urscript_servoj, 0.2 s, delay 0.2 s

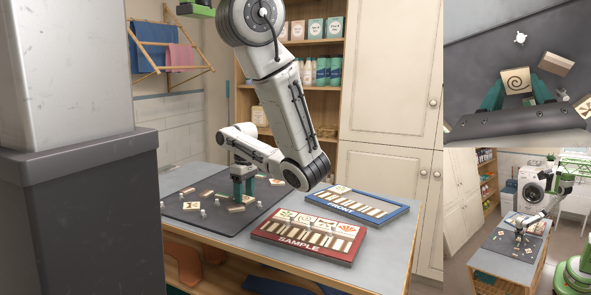R joints 39 27 -103 107 26 -99 -13, 669 209 23, 1 0 -100, -99 12 -1, 55. Torso joints 601. Base. Camera -271 -338 472, 80 55 -24, 56 -83 -2
servoj([0.6855, 0.4699, -1.7993, 1.8648, 0.4567, -1.7280, -0.2329])
rq_move(105)
set_torso([0.601])
set_base([0.000, 0.000, 0.0000])

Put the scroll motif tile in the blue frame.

servoj([0.6906, 0.4869, -1.7581, 1.9401, 0.4867, -1.8068, -0.2267])
rq_move(119)
